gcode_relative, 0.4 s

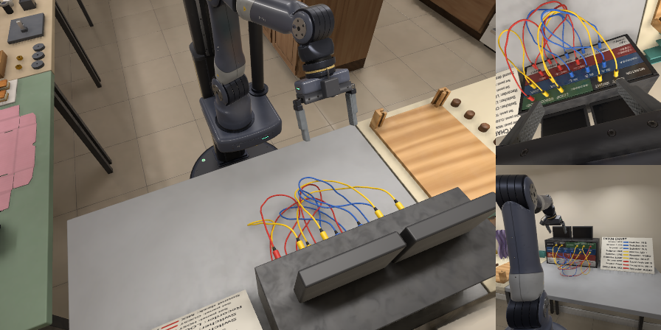R 538 103 350, 58 0 -82, 2 100 1, 110. Base. Camera 927 -212 886, -56 16 -82, 36 93 -6

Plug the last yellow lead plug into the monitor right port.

G91 G1 X-7.4 Y-2.5 Z4.5
